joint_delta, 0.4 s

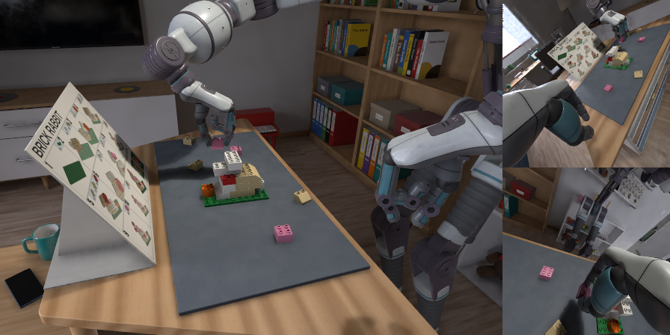R joints 98 36 -96 76 116 -93 -119, 668 -180 104, -4 0 -100, -92 39 3, 14, tips 21 33 153, 23 78 155, 9 55 79. L joints 65 90 -65 131 64 -38 17, 510 347 178, 0 0 -100, -85 53 0, 4, tips 22 -40 153, 24 -75 155, 9 -54 93. Torso joints 486. Camera 864 662 471, -29 -84 -47, -95 32 1

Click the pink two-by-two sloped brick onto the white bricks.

R504534532561545667768486t502522494i503479493m500500500 L500500500500499500501499t500500500i500500500m500500500
